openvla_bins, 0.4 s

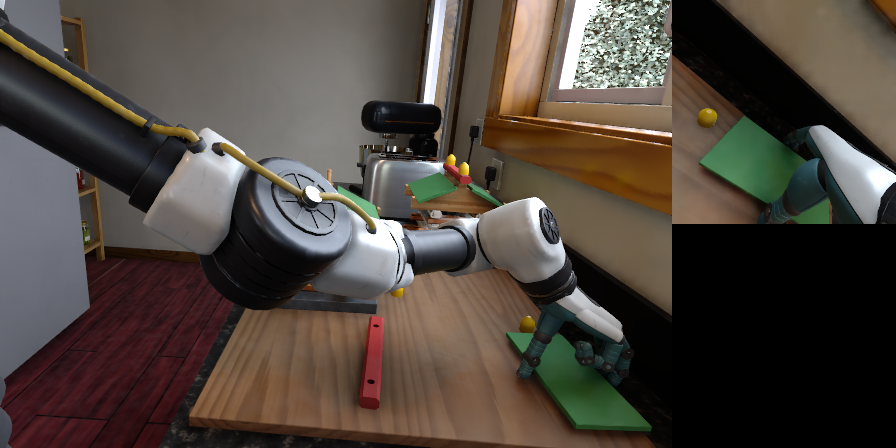R 311 197 594, -5 96 28, 100 4 4, 96, tips 15 -11 123, 23 105 124, 6 106 126, -10 40 66, -21 39 59. Base. Camera 366, 6 -96 -28

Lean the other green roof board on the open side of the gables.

128 128 127 128 128 128 246 128 131 129 128 122 129 128 125 127 128 128 128 128 128 128 128 128 128
